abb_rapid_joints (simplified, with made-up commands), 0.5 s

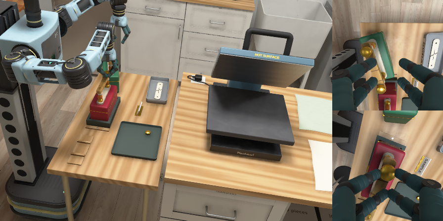R joints 100 18 -83 107 -78 97 -111, 367 8 210, 0 0 -100, 93 36 0, 18, tips 18 -17 130, 19 17 131, -19 6 127, -19 -5 127. L joints 114 72 -88 124 -69 106 55, 361 267 261, 0 0 -100, 100 -1 0, 35, tips 18 26 131, 19 -25 131, -19 -25 131, -19 25 131. Torso joints 653. Base. Camera 736 -1334 1090, -4 79 -61, 99 12 9
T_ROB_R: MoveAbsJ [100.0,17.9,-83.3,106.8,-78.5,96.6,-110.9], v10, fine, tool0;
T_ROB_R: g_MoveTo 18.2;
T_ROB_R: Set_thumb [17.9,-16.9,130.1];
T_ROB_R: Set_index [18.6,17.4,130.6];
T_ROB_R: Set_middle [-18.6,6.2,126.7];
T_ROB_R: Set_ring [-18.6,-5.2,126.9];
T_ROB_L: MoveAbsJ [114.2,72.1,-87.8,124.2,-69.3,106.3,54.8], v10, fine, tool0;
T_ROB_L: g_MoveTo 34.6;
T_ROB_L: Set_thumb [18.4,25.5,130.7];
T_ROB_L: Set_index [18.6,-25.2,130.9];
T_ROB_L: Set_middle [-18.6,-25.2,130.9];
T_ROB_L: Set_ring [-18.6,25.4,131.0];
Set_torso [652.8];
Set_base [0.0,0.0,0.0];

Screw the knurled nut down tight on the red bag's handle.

T_ROB_R: MoveAbsJ [106.0,17.3,-87.8,109.7,-73.6,91.5,-33.1], v50, fine, tool0;
T_ROB_R: g_MoveTo 3.3;
T_ROB_R: Set_thumb [18.1,-3.4,124.9];
T_ROB_R: Set_index [18.6,-4.4,120.9];
T_ROB_R: Set_middle [-18.6,-4.1,121.6];
T_ROB_R: Set_ring [-18.6,4.1,122.4];
T_ROB_L: Set_thumb [18.4,24.9,130.6];
T_ROB_L: Set_index [18.6,-25.3,130.9];
T_ROB_L: Set_middle [-18.6,-25.3,130.9];
T_ROB_L: Set_ring [-18.6,25.0,130.9];
Set_base [-0.1,0.0,0.0];
